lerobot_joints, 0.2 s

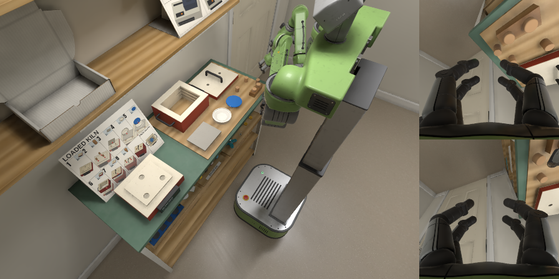R joints 52 -24 83 72 72 -146 -58, 384 -503 209, 36 -11 -92, 31 95 0, 51, tips 18 -34 147, 18 34 147, -18 34 147, -18 -34 147. L joints -67 30 24 65 32 -124 -21, 361 -346 149, 30 -22 -93, 60 80 0, 36, tips 18 26 147, 18 -26 147, -18 -26 147, -18 26 147. Torso joints 771. Base. Camera -70 796 1116, 35 -45 -82, -81 -58 -3
{"right_j1.pos": 52.0, "right_j2.pos": -24.1, "right_j3.pos": 83.1, "right_j4.pos": 72.3, "right_j5.pos": 72.1, "right_j6.pos": -146.2, "right_j7.pos": -58.1, "right_grip.pos": 41, "right_thumb_x.pos": 18.4, "right_thumb_y.pos": -33.9, "right_thumb_z.pos": 146.6, "right_index_x.pos": 18.4, "right_index_y.pos": 33.6, "right_index_z.pos": 146.7, "right_middle_x.pos": -18.4, "right_middle_y.pos": 33.6, "right_middle_z.pos": 146.7, "right_ring_x.pos": -18.4, "right_ring_y.pos": -33.6, "right_ring_z.pos": 146.7, "left_j1.pos": -66.9, "left_j2.pos": 30.4, "left_j3.pos": 24.1, "left_j4.pos": 64.9, "left_j5.pos": 32.2, "left_j6.pos": -124.0, "left_j7.pos": -20.7, "left_grip.pos": 29, "left_thumb_x.pos": 18.4, "left_thumb_y.pos": 26.4, "left_thumb_z.pos": 146.6, "left_index_x.pos": 18.4, "left_index_y.pos": -25.9, "left_index_z.pos": 146.8, "left_middle_x.pos": -18.4, "left_middle_y.pos": -25.9, "left_middle_z.pos": 146.8, "left_ring_x.pos": -18.4, "left_ring_y.pos": 26.0, "left_ring_z.pos": 146.8, "t1.pos": 771.4, "forward.pos": 0.0, "left.pos": 0.0, "turn_left.pos": 0.0}

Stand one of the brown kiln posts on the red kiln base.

{"right_j1.pos": 51.5, "right_j2.pos": -23.7, "right_j3.pos": 82.8, "right_j4.pos": 72.1, "right_j5.pos": 71.6, "right_j6.pos": -146.0, "right_j7.pos": -57.9, "right_grip.pos": 41, "right_thumb_x.pos": 18.4, "right_thumb_y.pos": -34.1, "right_thumb_z.pos": 146.6, "right_index_x.pos": 18.4, "right_index_y.pos": 33.6, "right_index_z.pos": 147.0, "right_middle_x.pos": -18.4, "right_middle_y.pos": 33.6, "right_middle_z.pos": 147.0, "right_ring_x.pos": -18.4, "right_ring_y.pos": -33.5, "right_ring_z.pos": 147.0, "left_j1.pos": -66.5, "left_j2.pos": 30.5, "left_j3.pos": 23.9, "left_j4.pos": 64.8, "left_j5.pos": 32.3, "left_j6.pos": -123.7, "left_j7.pos": -21.1, "left_grip.pos": 29, "left_thumb_x.pos": 18.4, "left_thumb_y.pos": 26.8, "left_thumb_z.pos": 146.4, "left_index_x.pos": 18.4, "left_index_y.pos": -26.0, "left_index_z.pos": 146.9, "left_middle_x.pos": -18.4, "left_middle_y.pos": -26.0, "left_middle_z.pos": 146.9, "left_ring_x.pos": -18.4, "left_ring_y.pos": 26.0, "left_ring_z.pos": 146.9, "t1.pos": 771.4, "forward.pos": -0.3, "left.pos": -0.1, "turn_left.pos": 0.0}
